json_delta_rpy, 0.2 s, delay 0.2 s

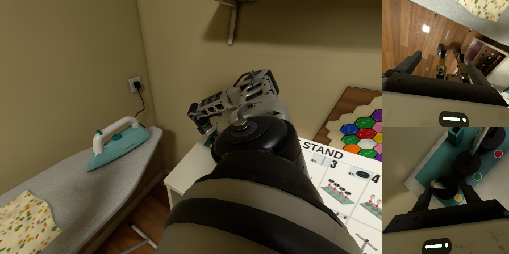R 204 -677 50, -39 -39 -83, -71 71 0, 69. L 339 148 309, 0 0 -100, 0 -100 0, 110. Base. Head -66 35. Camera 76 -80 537, 33 -74 -58, -91 -41 0

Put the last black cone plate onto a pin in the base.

{"right": {"position": {"x": 2.1, "y": 1.2, "z": 31.8}, "rotation": {"roll": 0.2, "pitch": -0.5, "yaw": 3.0}}}
